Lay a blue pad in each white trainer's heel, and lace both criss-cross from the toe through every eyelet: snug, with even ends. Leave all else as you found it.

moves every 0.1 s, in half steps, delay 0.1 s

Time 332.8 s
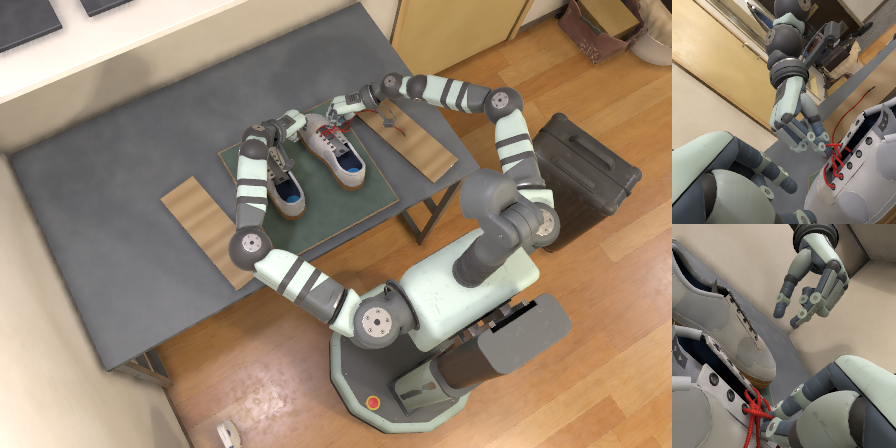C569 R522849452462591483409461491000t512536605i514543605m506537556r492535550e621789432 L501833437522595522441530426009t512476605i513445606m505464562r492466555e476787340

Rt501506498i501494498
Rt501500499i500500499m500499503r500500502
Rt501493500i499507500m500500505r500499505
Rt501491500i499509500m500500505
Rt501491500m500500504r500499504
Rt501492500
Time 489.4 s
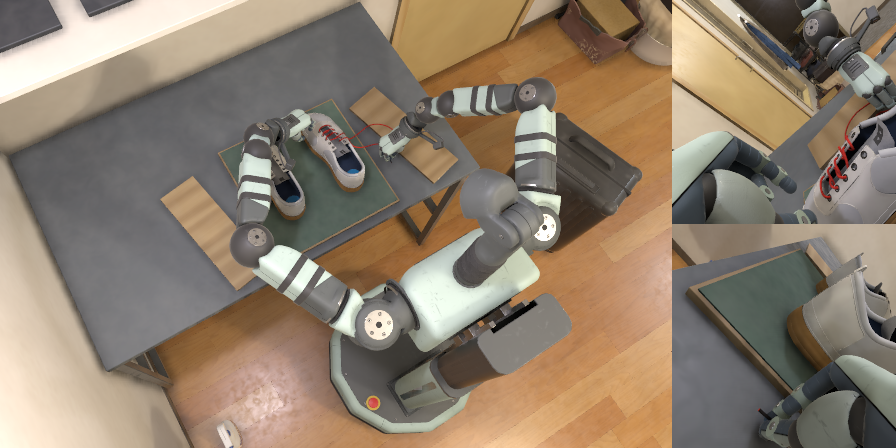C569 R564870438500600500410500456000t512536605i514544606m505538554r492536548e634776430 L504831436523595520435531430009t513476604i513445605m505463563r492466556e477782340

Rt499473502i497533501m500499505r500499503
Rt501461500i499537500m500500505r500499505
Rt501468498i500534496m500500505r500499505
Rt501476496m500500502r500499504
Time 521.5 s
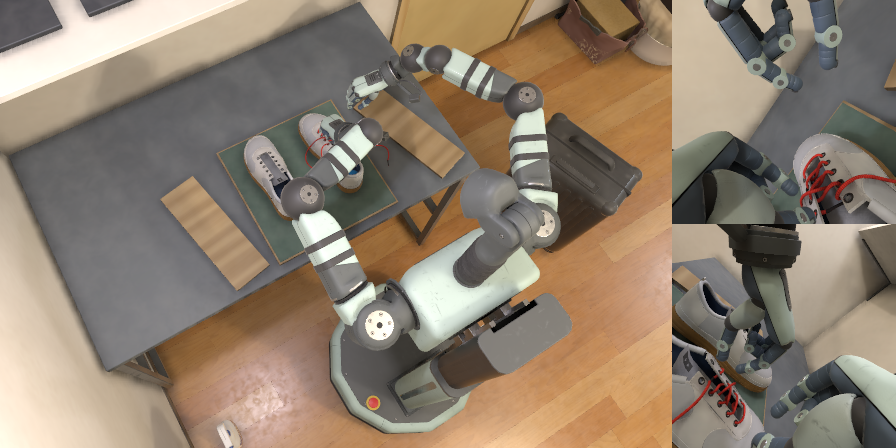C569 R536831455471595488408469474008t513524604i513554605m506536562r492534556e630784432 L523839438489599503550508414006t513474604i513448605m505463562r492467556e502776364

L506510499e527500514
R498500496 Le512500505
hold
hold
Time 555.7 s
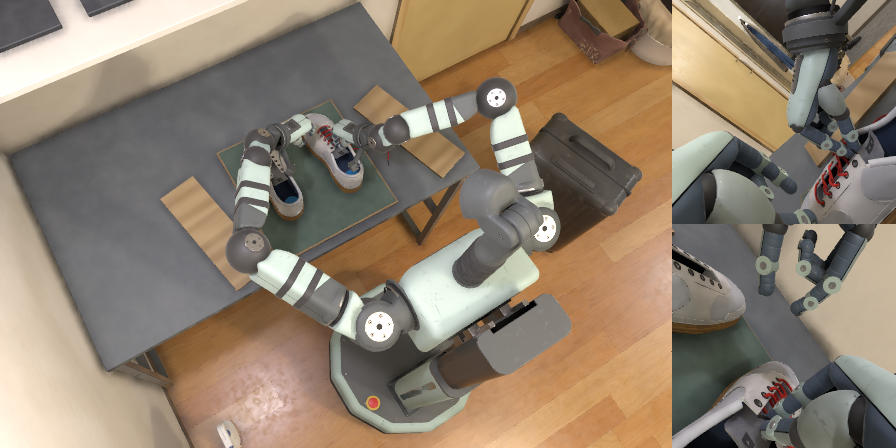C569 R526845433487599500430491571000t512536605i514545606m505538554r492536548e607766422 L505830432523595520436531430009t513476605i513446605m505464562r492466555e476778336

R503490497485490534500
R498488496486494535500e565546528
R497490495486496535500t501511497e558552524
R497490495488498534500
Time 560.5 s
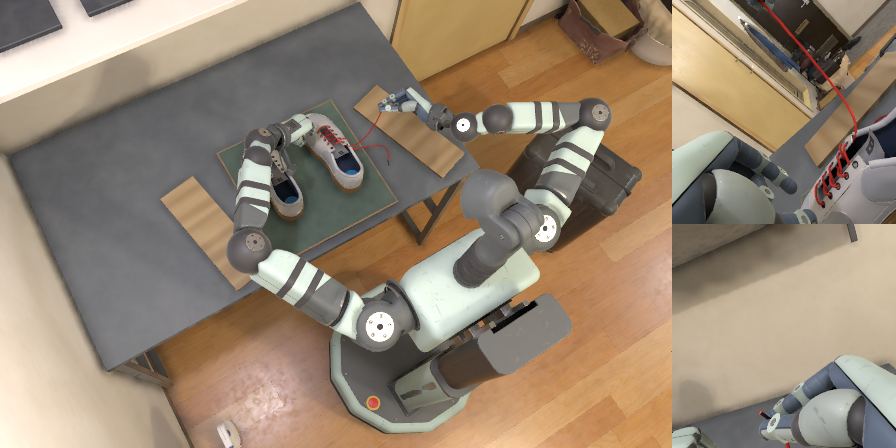C569 R552800435407533485483495598000t512536605i514546606m505538554r492536548e668781421 L505830432523595520436531430009t513476605i513446605m505464562r492466555e476778336

R530596491518478478500
R512602492519480480500
R500602490518480481500e496538507
R499600486517480480500
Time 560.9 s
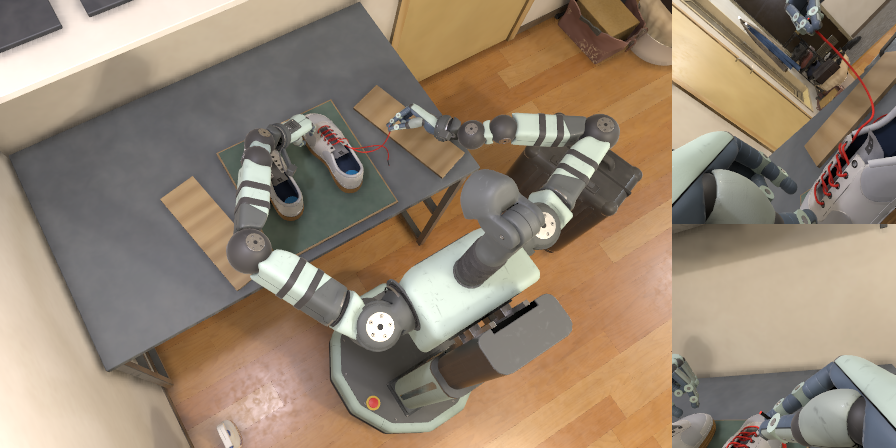C569 R558820433415548478468486594000t512536605i514546606m505538554r492536548e677791417 L505830432523595520436531430009t513476605i513446605m505464562r492466555e476778336

R497590479518478478500
R490572474521478478500
R484554466522476477500
R482540462522476477500
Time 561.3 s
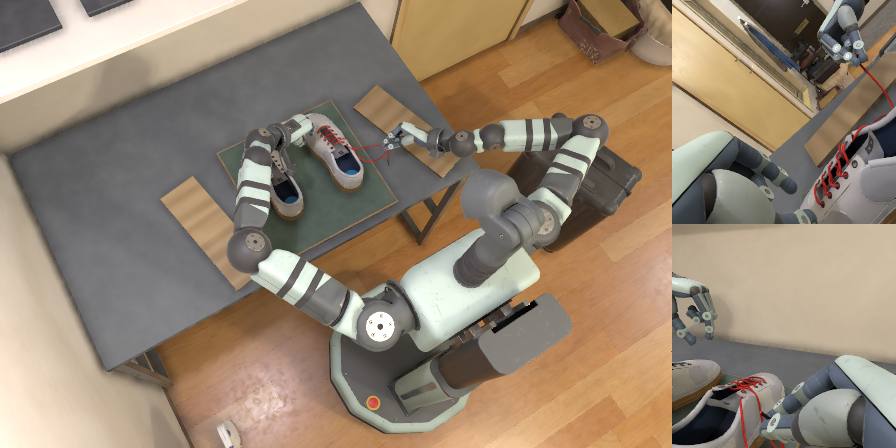C569 R557838429427563473451481585000t512536605i514546606m505538554r492536548e674796420 L505830432523595520436531430009t513476605i513446605m505464562r492466555e476778336

R483530460522476477500
R485526462521478478500
R489524463521478478500
R494526464519478477500
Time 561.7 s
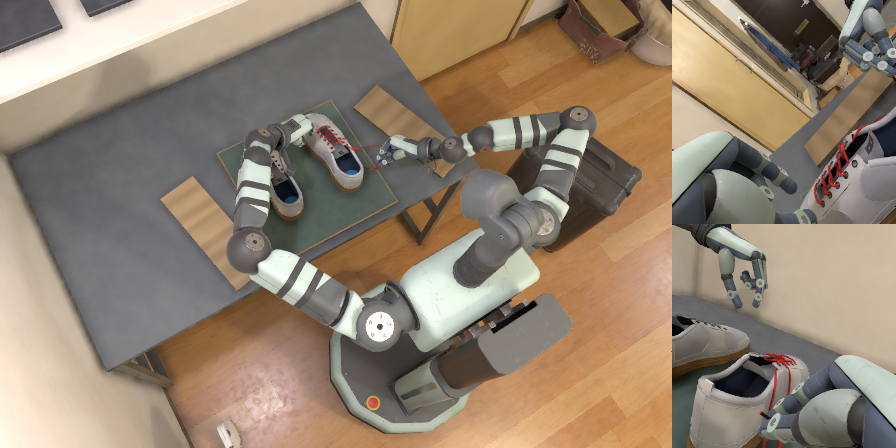C569 R554845421444578473435478573000t512536605i514546606m505538554r492536548e666794424 L505830432523595520436531430009t513476605i513446605m505464562r492466555e476778336

R501526467519478477500
R507528469520478475500
R511528471521478478500
R513528472521478478500
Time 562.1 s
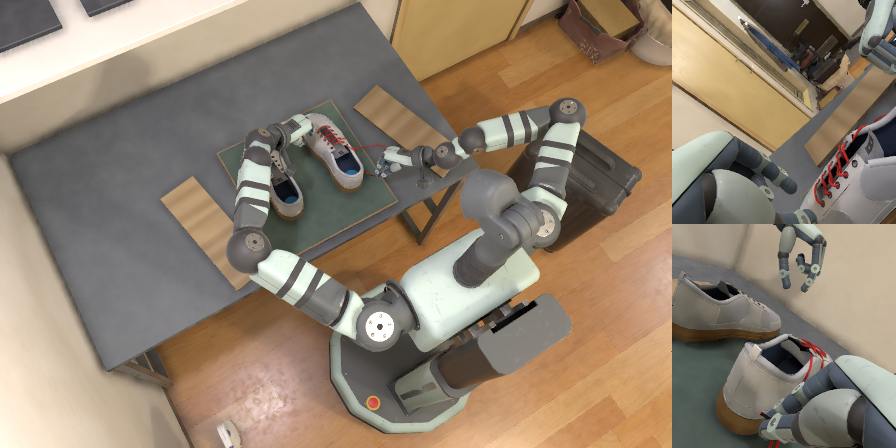C569 R554852415462590477421481558000t512536605i514546606m505538554r492536548e659791427 L505830432523595520436531430009t513476605i513446605m505464562r492466555e476778336

R515530476521476478500
R514532480519476477500
R512534482519478477500
R510534482521478478500e451496512
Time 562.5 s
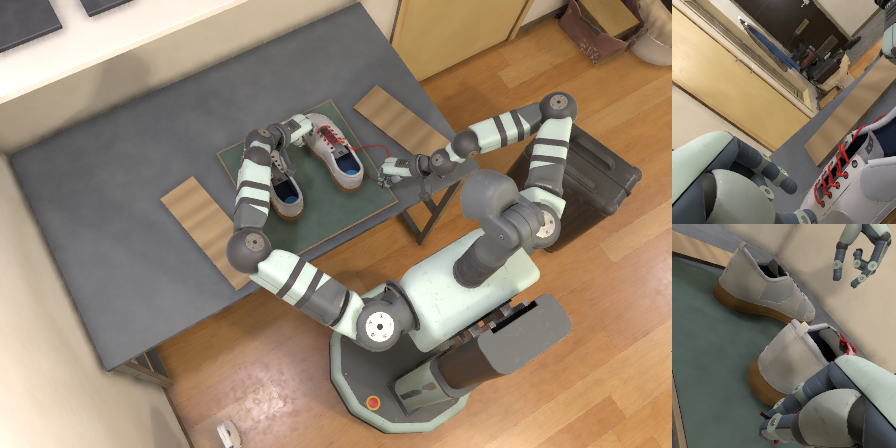C569 R558859411480597485410488541000t512536605i514546606m505538554r492536548e652788429 L505830432523595520436531430009t513476605i513446605m505464562r492466555e476778336

R510534485521478478500
R510532488518480478500
R508524491514486483500
R504514493508492491500
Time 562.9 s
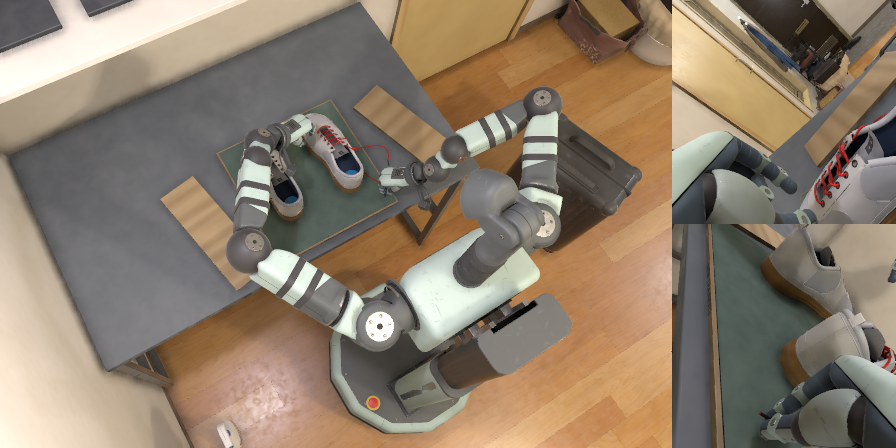C569 R560866408497600497404498527000t512536605i514546606m505538554r492536548e643787432 L505830432523595520436531430009t513476605i513446605m505464562r492466555e476778336

R503506497505496497500
hold
hold
hold
hold
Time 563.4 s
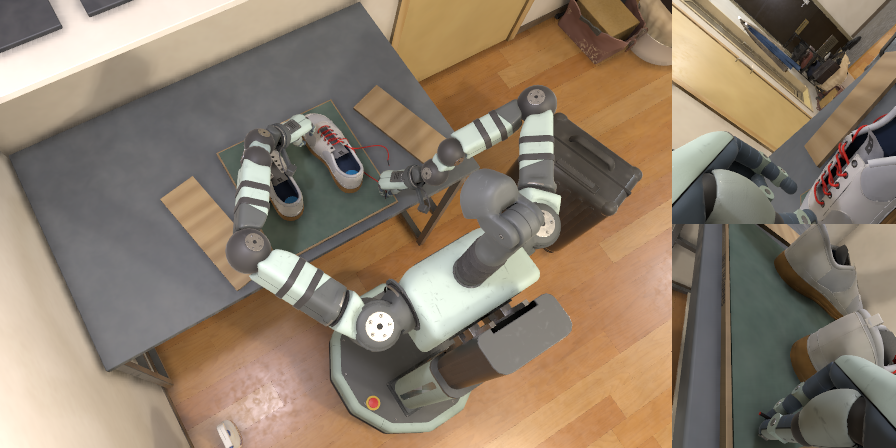C569 R561867408500600500403500524000t512536605i514546606m505538554r492536548e639786432 L505830432523595520436531430009t513476605i513446605m505464562r492466555e476778336

Rt500505498i500496499m500500501
Rt500488502i499514502m500499503r500500501
Rt501472502i499533501m500499505r500499503
Rt501460500i499537499m500499507r500499505
Rt501463496i500528497r500499505
Rr500499504
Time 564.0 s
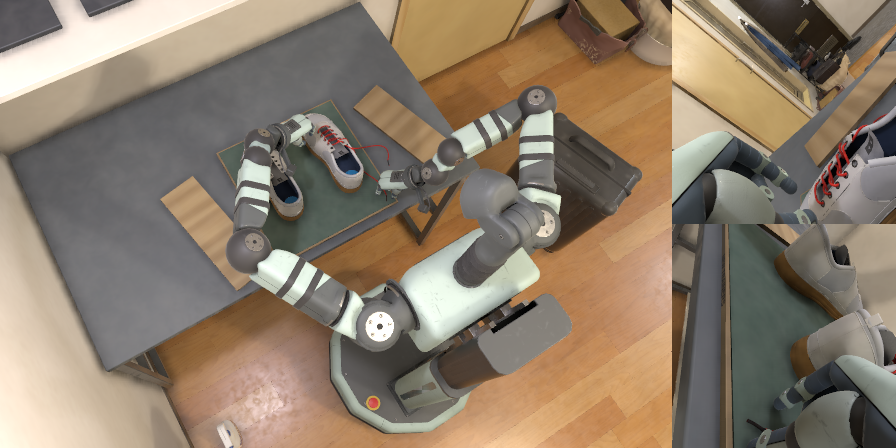C569 R561867408500600500403500524028t513513608i513571608m505537559r492535551e639786432 L505830432523595520436531430009t513476605i513446605m505464562r492466555e476778336

Ri500510497
Rm500500501
Rt499498499i500506498
hold
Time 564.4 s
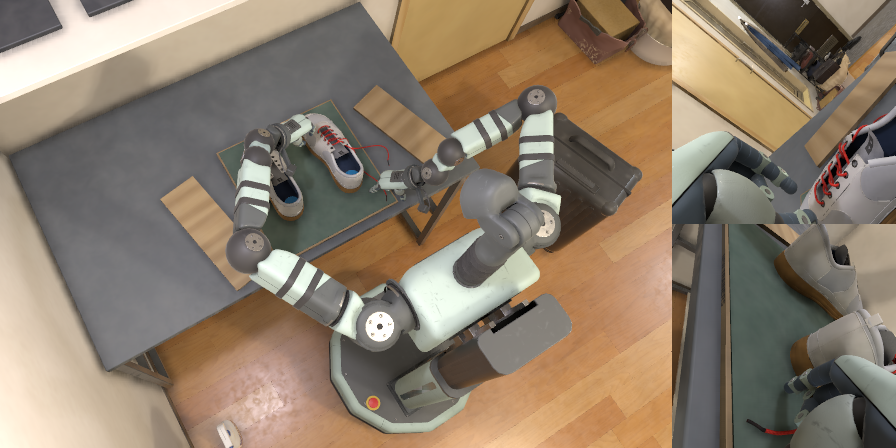C569 R561867408500600500403500524057t513491604i513585605m505536562r492534555e639786432 L505830432523595520436531430009t513476605i513446605m505464562r492466555e476778336

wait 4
Rt500502501i500499500
R502496501500498500500t500509500i500496501
R502490507500494500500t500512496i500493498
R503482518500490500500t500514490i500492493
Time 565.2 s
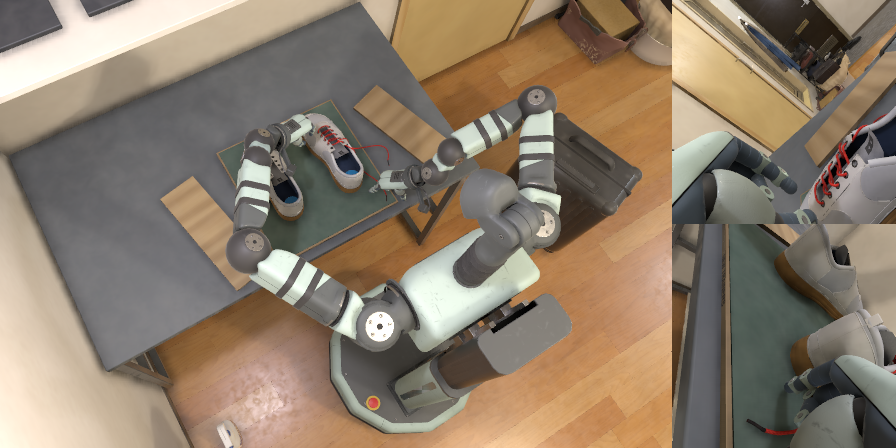C569 R561867408500600500403500524055t512492604i513583606m505536563r492534555e640786432 L505830432523595520436531430009t513476605i513446605m505464562r492466555e476778336

R505476525500486500500t500512488i500492489
R508470535500482500500t501510490i500493487
R508466543500478500500t501510495i500492492
R509470546500476500500t501510498i501491496
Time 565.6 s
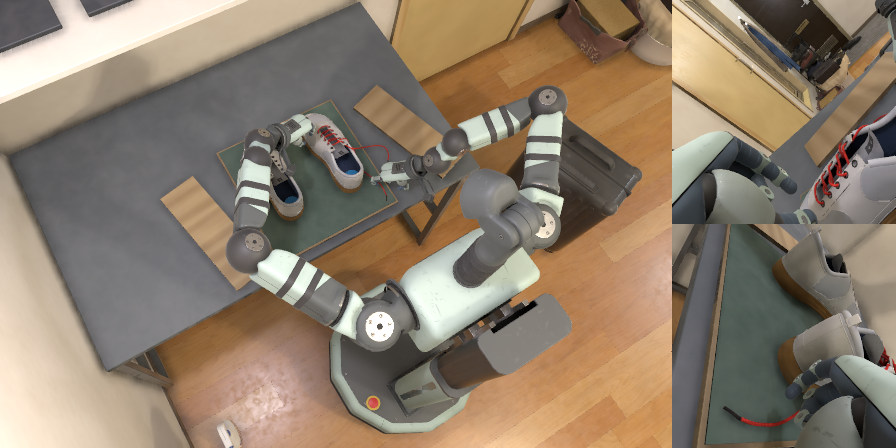C569 R561863413500600500401500514032t513509593i513572596m505536563r492534555e646784431 L505830432523595520436531430009t513476605i513446605m505464562r492466555e476778336

R507478548500474500500i501490499
R509490549500474500500t501503500i501495500
R510500547498476499500i501495500
R509512546500478500500t500499500i501496500
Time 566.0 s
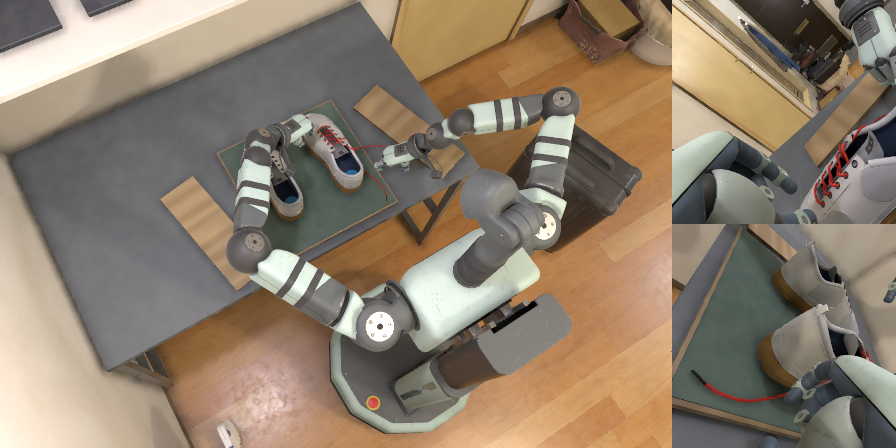C569 R563858424500600500400500496018t514518591i514561592m505536563r492534555e652782429 L505830432523595520436531430009t513476605i513446605m505464562r492466555e476778336

R507520545500476500500t499500500i500496500e491518505
R508522538500478500500t500503500
R506518534500482500500
R505512522500490500500t500502499i500497499m500500499
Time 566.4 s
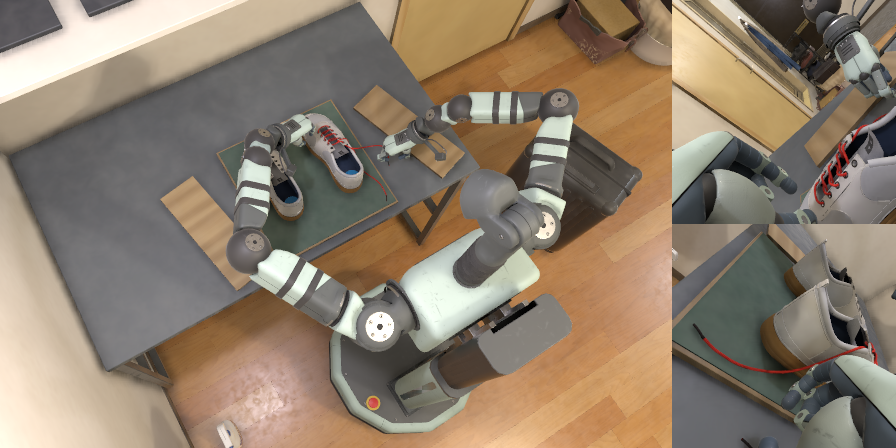C569 R565862433500600500402500480016t514518591i514557592m505536563r492534555e651785429 L505830432523595520436531430009t513476605i513446605m505464562r492466555e476778336

R503506513500494500500i500499500m500501500
R502502504m500501500
Rt500501500i500501500m500500501
hold
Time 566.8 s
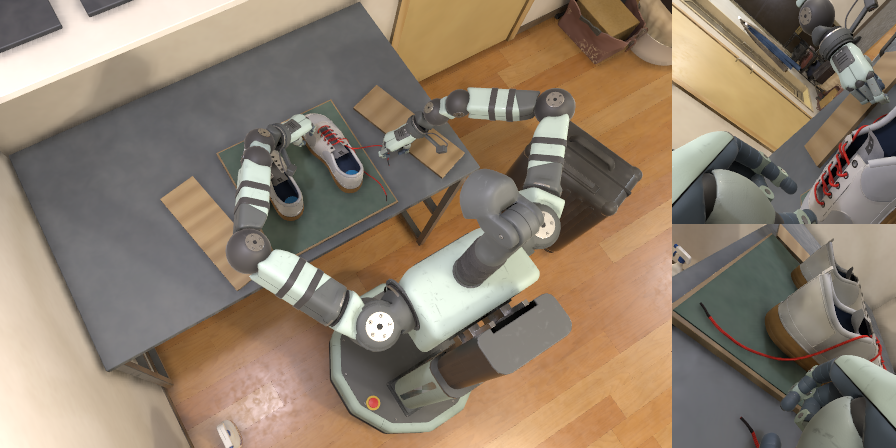C569 R565864437500600500403500474013t514521590i514556592m505537562r492534555e650786430 L505830432523595520436531430009t513476605i513446605m505464562r492466555e476778336

hold
R497514497500496500500t500502500i500497500
R494532498500492500500t500501500i500499500m500500499
R493544499500492500500t501503499i501497499m500500498r500500499
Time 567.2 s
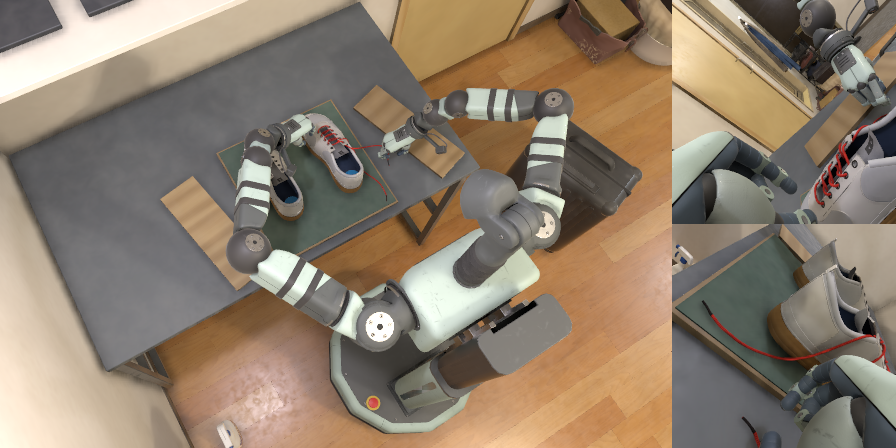C569 R565866437500600500404500472011t514522590i514555591m505537563r492534555e649786430 L505830432523595520436531430009t513476605i513446605m505464562r492466555e476778336

R493546499500494500500t500502500i500499500m500500499r500500501
R496538499500496500500t500501500i500499500r500500501
R498524499t500503499i500497499m500500499r500500499
R500510497t500501500i500499500m500500501r499500500
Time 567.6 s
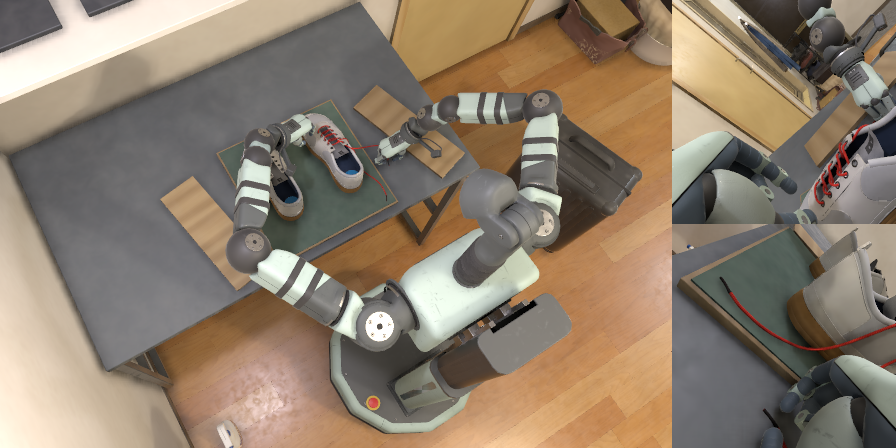C569 R564874437500600499405500468008t514524590i515554591m505536562r492534556e645790432 L505830432523595520436531430009t513476605i513446605m505464562r492466555e476778336

Rt500501500i500498500m500500501r500500499
Rt500500501i500501501r500500501
hold
R501500498
Ri499502501
R501502498
R501504498
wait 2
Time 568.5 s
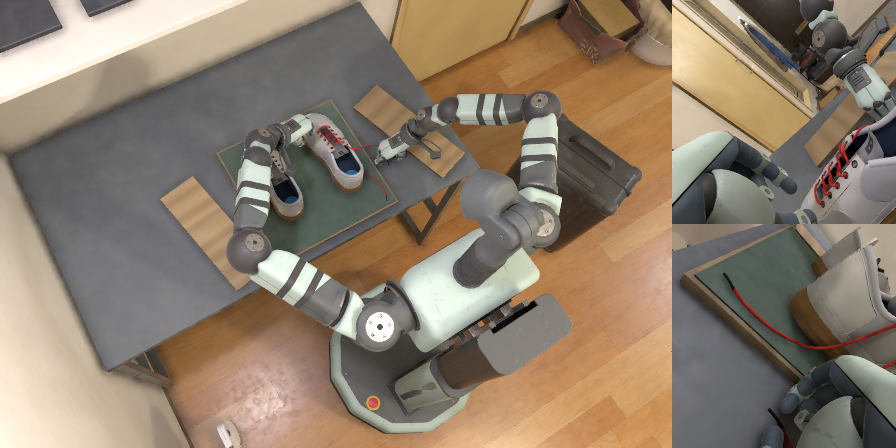C569 R563875437500600500405500468006t514526590i515553591m505536562r492534556e644791432 L505830432523595520436531430009t513476605i513446605m505464562r492466555e476778336

R501504498t500503500i500498501
Rt500504500i500496501
hold
Rt500503501i500496501
Ri500496501
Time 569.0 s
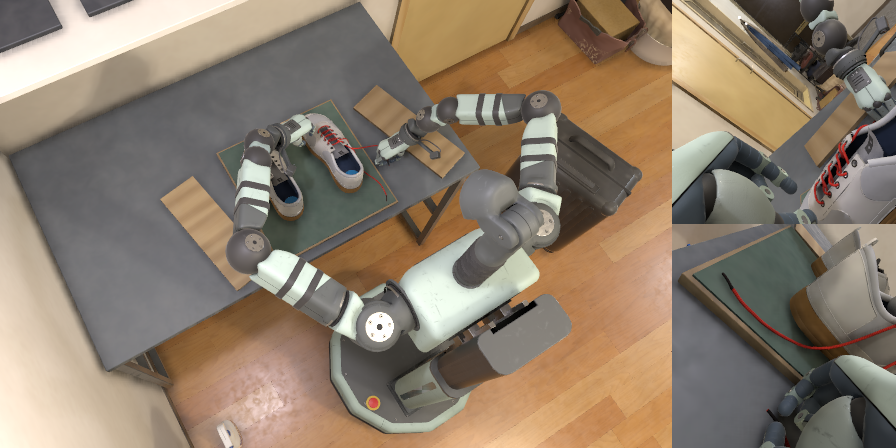C569 R563875437500600500405499468001t514529590i515550591m505536562r492534556e644791432 L505830432523595520436531430009t513476605i513446605m505464562r492466555e476778336

Rt500502500i500496501
Rt500503500i500496500
Rt500504500i500496500
Rt500504500
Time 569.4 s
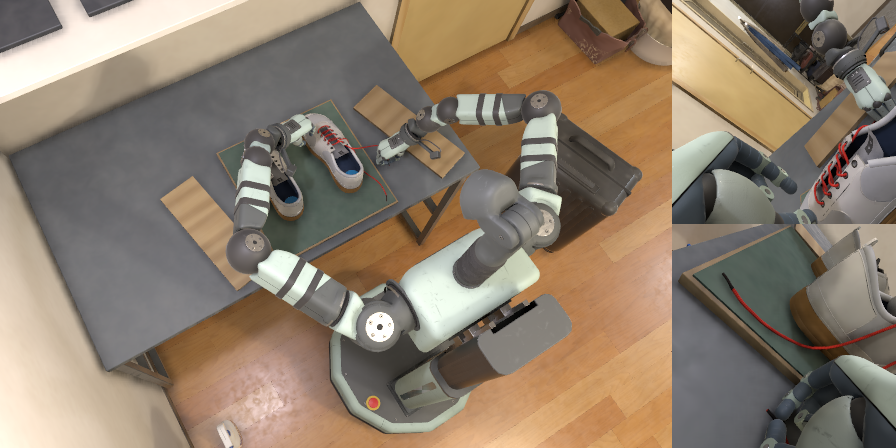C569 R563875437500600500405499468000t514532590i516545591m505536562r492534556e644791432 L505830432523595520436531430009t513476605i513446605m505464562r492466555e476778336

Rt500504500i500496500
Rt500504500
Rt500502500i500498500
Rt501503498i501497498
Rt501506497i501495497m500500498r500500498
Rt501507496i501493496m500500497
Rr500500497
Rm500500497
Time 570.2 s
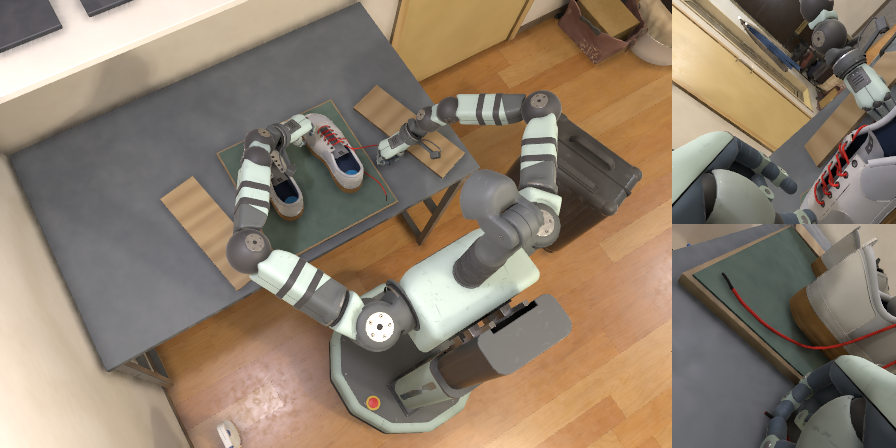C569 R563875437500600500405499468000t514533591i516544592m505536561r492534555e644791432 L505830432523595520436531430009t513476605i513446605m505464562r492466555e476778336

Rm500500497r500500498
Rr500500498
Rm500500497r500500498
Rr500500498
R503500500m500500498r500500498
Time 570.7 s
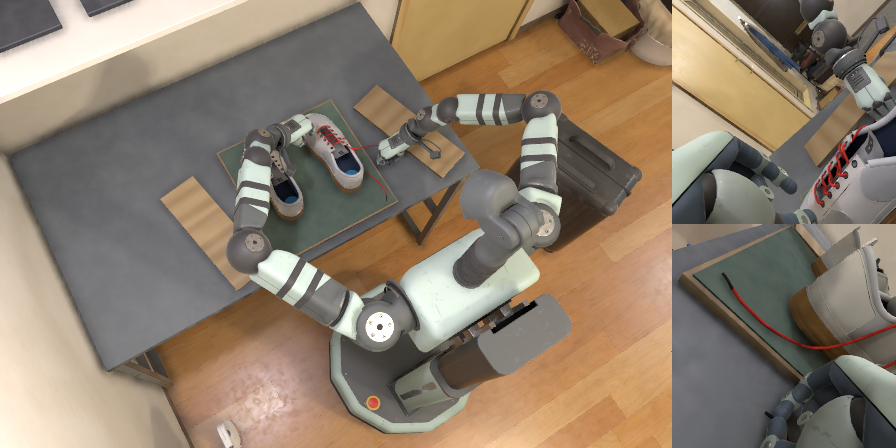C569 R563875437500600500405499468000t514533591i516544591m505537556r492534551e644791432 L505830432523595520436531430009t513476605i513446605m505464562r492466555e476778336

R503492500m500500498r500501498 L500496497499498494500
R500476503497504503500r500501498 L499492494500494490500
R495456506492508506500m500501498 L499488489500490484500
R490442512484516510500r500501499 L500484484501486480500
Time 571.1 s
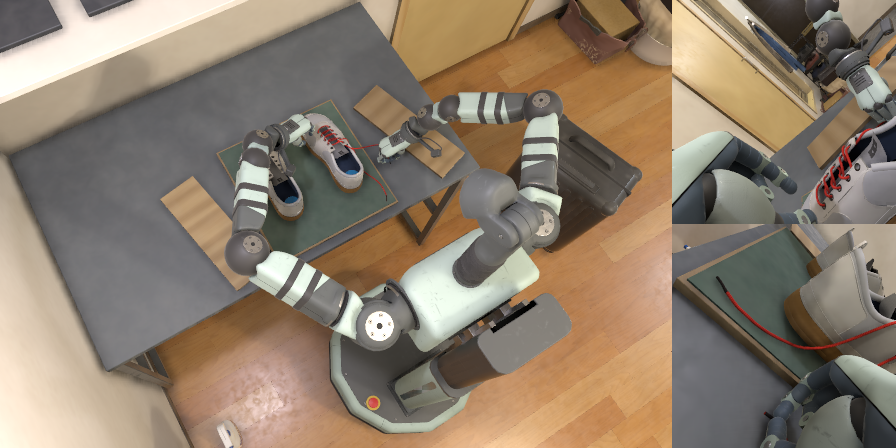C569 R563872437499600498405498470000t514533591i516544592m506537554r492535548e645790432 L505829431527594521439533428009t513476605i513446605m505464562r492466555e475779335

R486434517477522515500r500501499 L498482483502484476500
R485434521475524518500 L496484483502484473500
R486436520475524518500r500501499e525514495 L497482485502484473500
R489440517475524518500 L497482485502484473500
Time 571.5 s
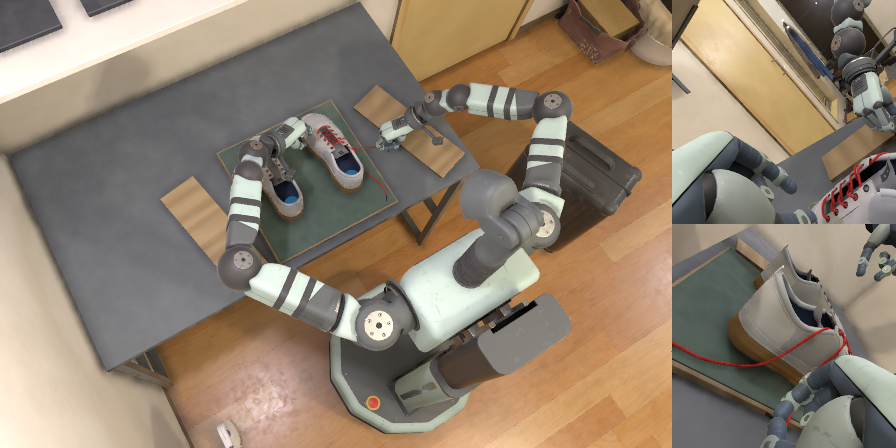C569 R560859441487598484402484486000t514533591i516544592m505538553r492536547e650789430 L504826429541588525454543422009t513476605i513446605m505464562r492466555e472783329

R490446515473524517500 L498482483502484473500
R490448515475524518500 L498482483502484473500
R490450512476524516500 L497482485502484473500
R491450511476526516500 L497484485502484473500
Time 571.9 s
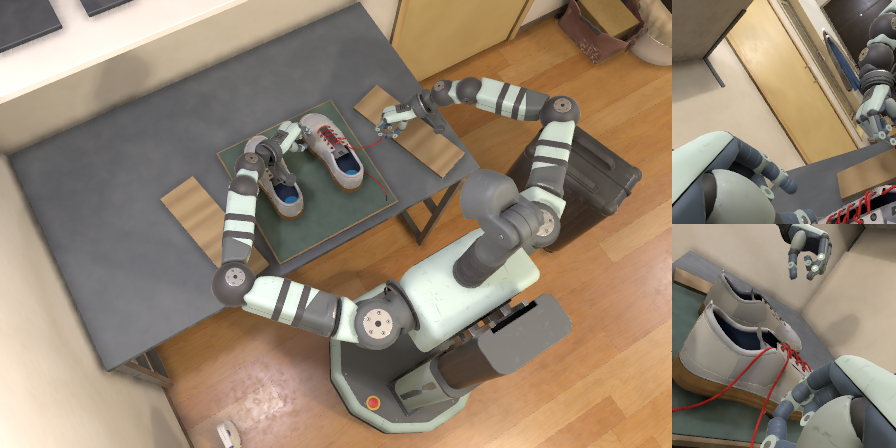C569 R557848444471591470404472507000t514533591i516544592m505538553r492536547e655791429 L504822426554579531472551418009t513476605i513446605m505464562r492466555e469788321

R491452511473526517500 L500484484502484473500
R491454508475524518500 L500482484500484474500
R490452510475524518500 L501482486500484474500
R488452505475524518500 L500484487502484473500
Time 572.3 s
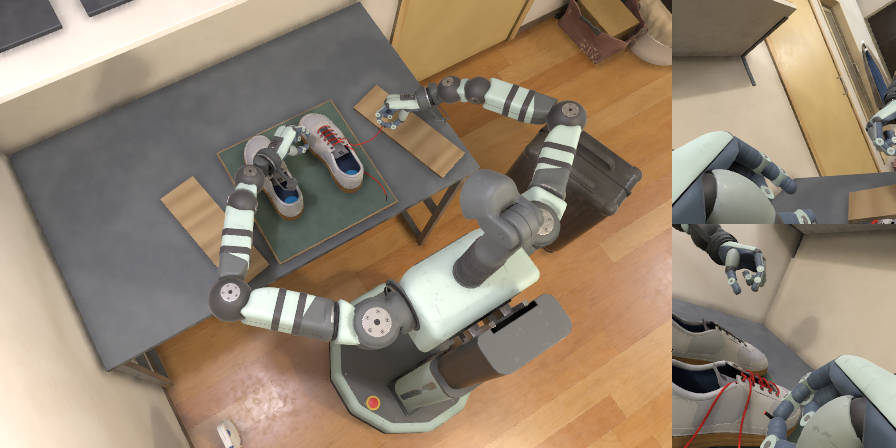C569 R555838446454580461412464529000t514533591i516544592m505538553r492536547e660794427 L504818423564567538492554416009t513476605i513446605m505464562r492466555e467792315

R485452503475524518500 L502484488502482473500
R482454500475524518500 L503484490502482473500
R480454499475526518500 L505480491503484474500e498522480
R478452498475526518500 L506482492502484476500
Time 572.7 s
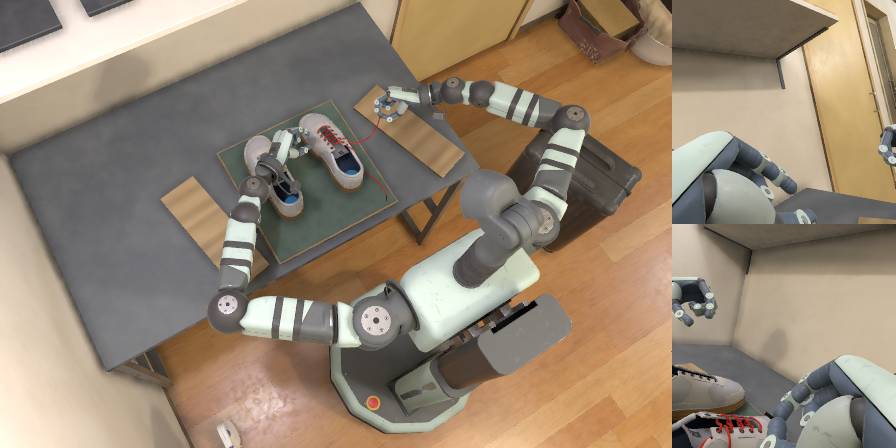C569 R551827447437565457424461551000t514533591i516544592m505538553r492536547e663796426 L505814422570554546513554417009t513476605i513446605m505464562r492466555e466796309

R477452497476524516500 L506484492500484474500
R475452495476524516500 L508482494502484473500
R475452492475524518500 L508482496502484473500
R474452491475524518500 L510482498502484473500
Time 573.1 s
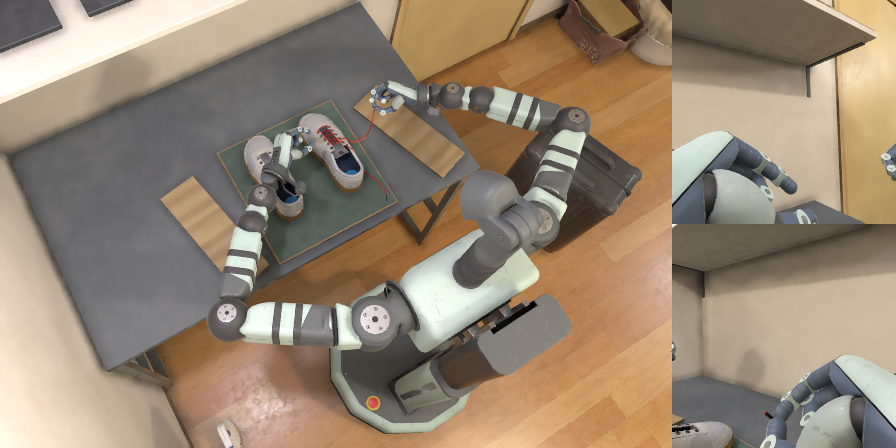C569 R545817447423549459439463570000t514533591i516544592m505538553r492536547e664797425 L506810421574540555532551420009t513476605i513446605m505464562r492466555e466799306

R472452490473524517500 L511482499502484473500
R471454489473526517500 L514482501500484474500
R471452489476526516500 L515482504502484476500
R470452486476524516500 L516482506500482474500
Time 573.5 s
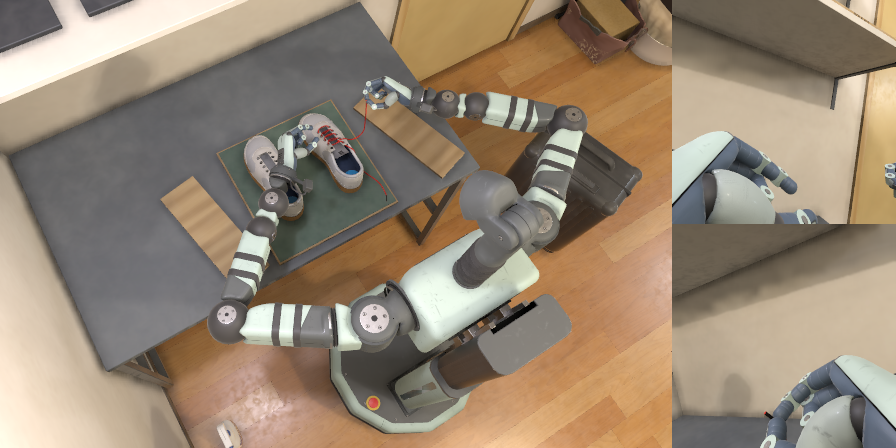C569 R539807445411531466457472586000t514533591i516544592m505538553r492536547e662797426 L508806421573526563550543425009t513476605i513446605m505464562r492466555e466801305

R470450486475524518500e467502514 L516482506502482473500
R469452487475526518500 L518482507502484473500
R469452487475526518500 L521482509500484474500e504520527
R467452486476524516500 L522480511502484476500e504518532
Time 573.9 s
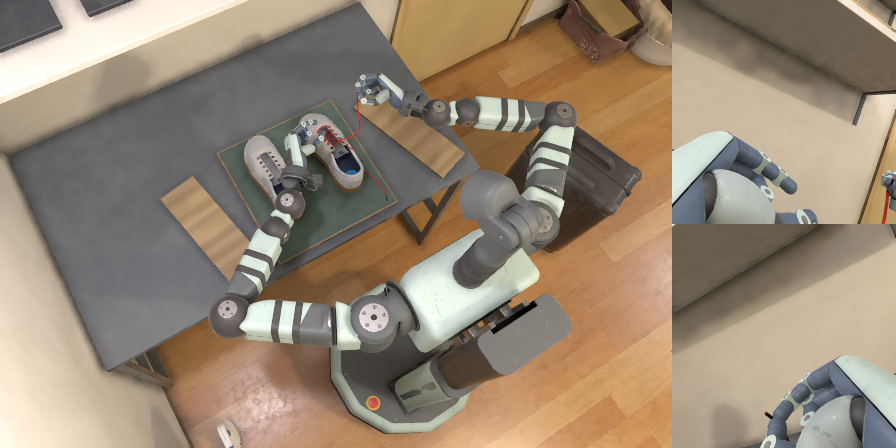C569 R532796443403514478476484596000t514533591i516544592m505538553r492536547e656797429 L511802423569512572566532432009t513476605i513446605m505464562r492466555e466803308

R470450486476524516500 L522482511502482476500
R475450487480520515500 L522482511502484473500
R482448488487514510500 L523480513502484473500
R490454490493508505500 L523480513500484474500
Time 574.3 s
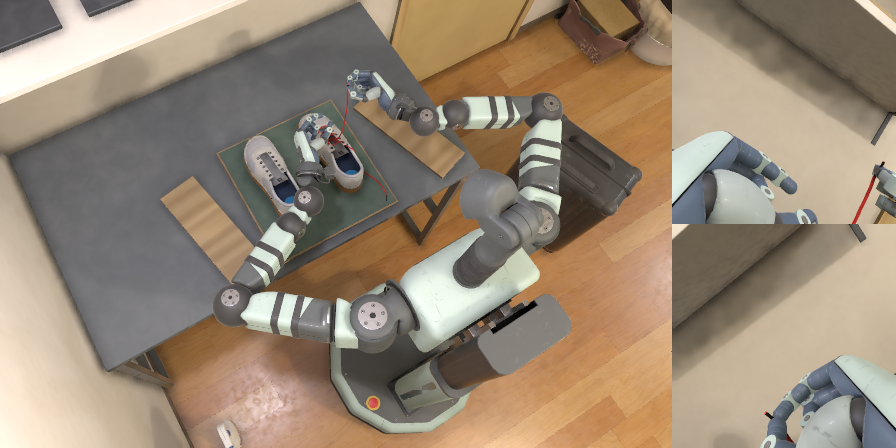C569 R526786441400501492492498600000t514533591i516544592m505538553r492536547e646793432 L515798426561499579578518440009t513476605i513446605m505464562r492466555e467806315

R496462492e480482502 L525480513502484476500
R499476494e489492501 L526480516502484476500
L526484522501486480500
R501500498 L522486523500490487500
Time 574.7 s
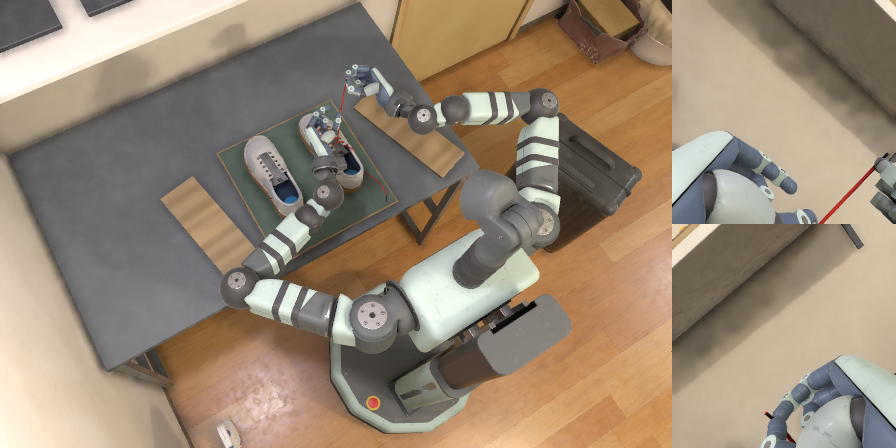C569 R525780440400500494494500600000t514533591i516544592m505538553r492536547e642789432 L519794430551488585586504450009t513476605i513446605m505464562r492466555e470808325

R501510498 L518490522501496493500
R500512497 L511492515
hold
hold
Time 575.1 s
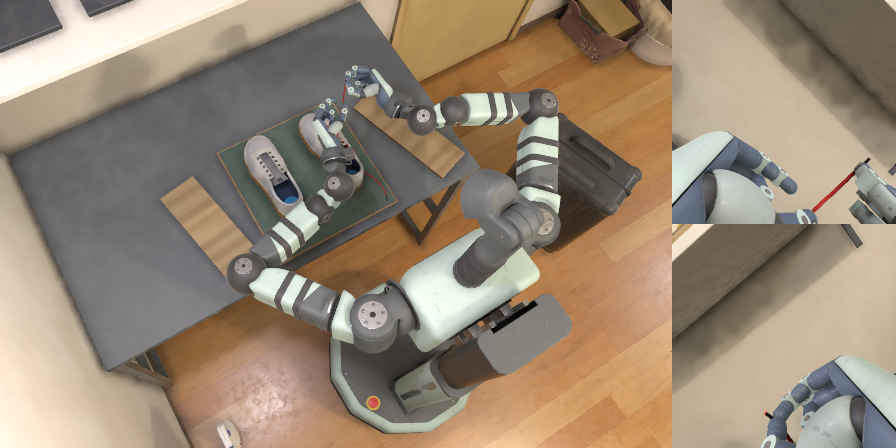C569 R525781440400500494494500600000t514533591i516544592m505538553r492536547e642789432 L522792434547486587588500452009t513476605i513446605m505464562r492466555e473809333

hold
R503498497 L501500498
L503500500
L511496509
L518492515
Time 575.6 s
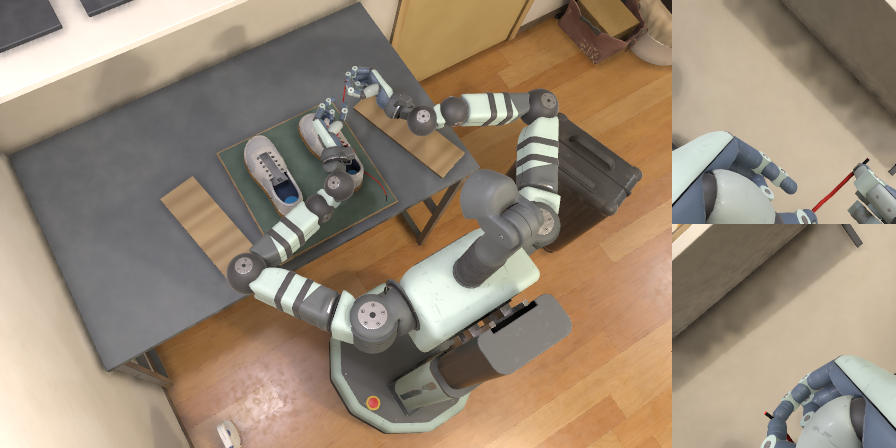C569 R525781440400500494494500600000t514533591i516544592m505538553r492536547e642789432 L523792435547486587588500452009t513476605i513446605m505464562r492466555e473809333

L521490522
L516494524
L511496515
hold
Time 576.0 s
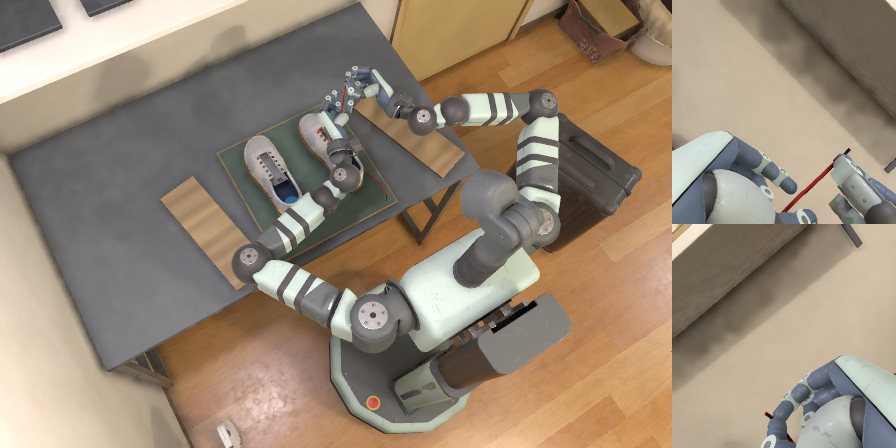C569 R525781440400500494494500600000t514533591i516544592m505538553r492536547e642789432 L526791440548486587588500452009t513476605i513446605m505464562r492466555e475808338

L501498498
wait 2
Lt500498500i500502500
Lt500495500i501505500
Lt500495500i501505500
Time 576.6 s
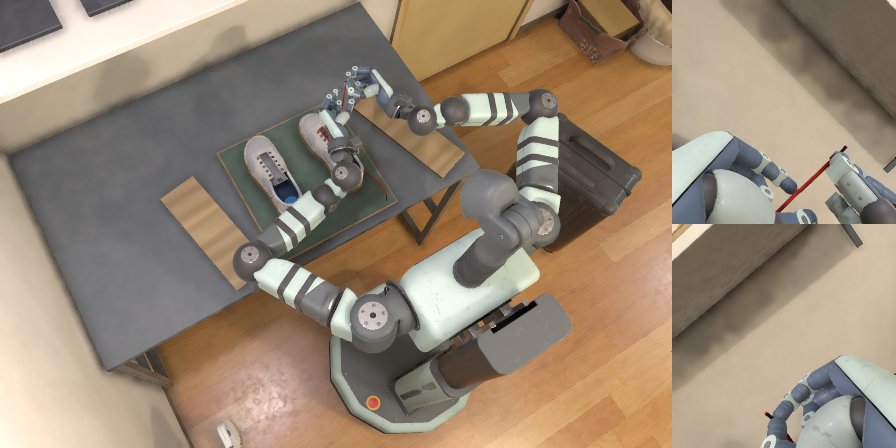C569 R525781440400500494494500600000t514533591i516544592m505538553r492536547e642789432 L527791440548486587588500452008t513476605i513446605m505464562r492466555e476808339

Lt500495500i501506500
Lt500495500i501505500
Lt499495500i500505500
Lt499495500i500505500
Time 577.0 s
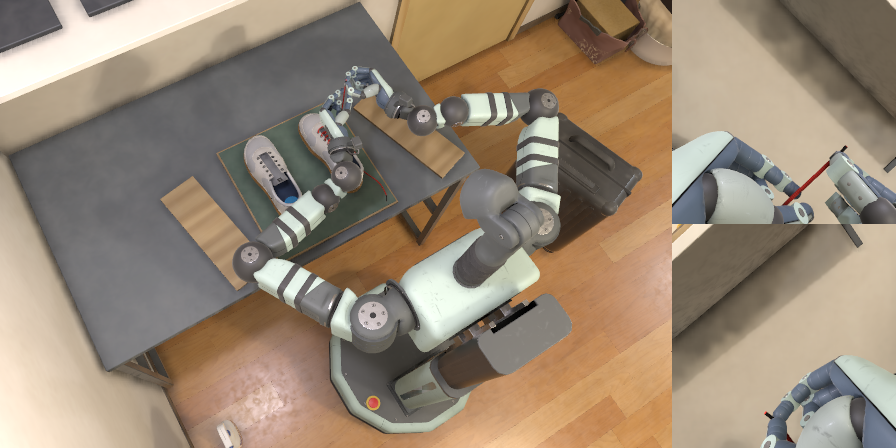C569 R525781440400500494494500600000t514533591i516544592m505538553r492536547e642789432 L527791440548486587588500452000t513470605i514452606m505464562r492466555e476808339

Lt500495500i500504500
Lt501496499i501505499
Lt501493497i501508497m500500498r500500498
Lt500492497i501508497m500500497
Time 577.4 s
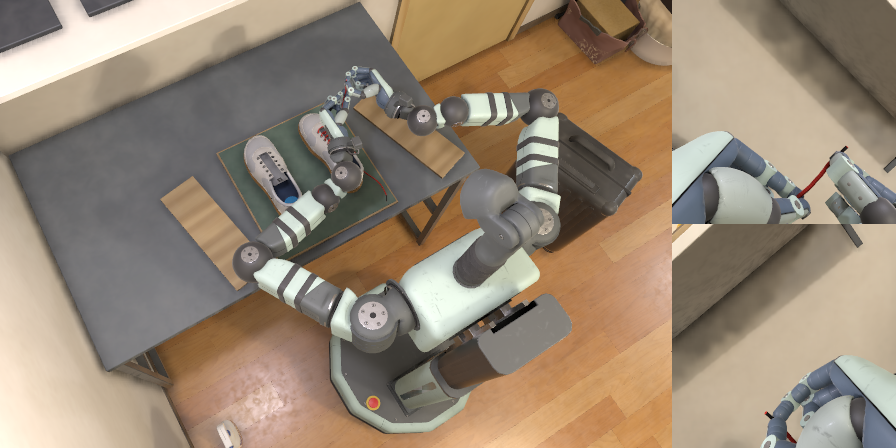C569 R525781440400500494494500600000t514533591i516544592m505538553r492536547e642789432 L527791440548486587588500452000t513466605i514456606m505464562r492466555e476808339

Lt500493498r500500497
Lm500500497
Lm500500497r500500498
Lr500500498
